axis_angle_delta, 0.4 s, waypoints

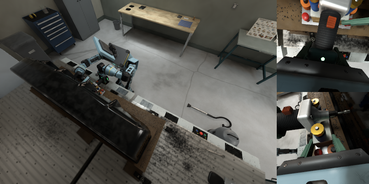R 618 -28 309, 0 78 -62, 100 0 0, 56. L 493 45 342, 31 -3 -95, -12 -99 -1, 70. Base. Camera 929 848 1383, -43 -25 -87, -51 86 1

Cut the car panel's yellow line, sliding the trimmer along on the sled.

right position: 0.2 -2.2 -0.2; rotation: -0.07 -0.08 -0.99 0.6; gripper: 1.6
left position: 0.6 -1.9 0.0; rotation: -0.57 -0.22 -0.79 0.6; gripper: 6.0
base: 0.0 0.0 0.0
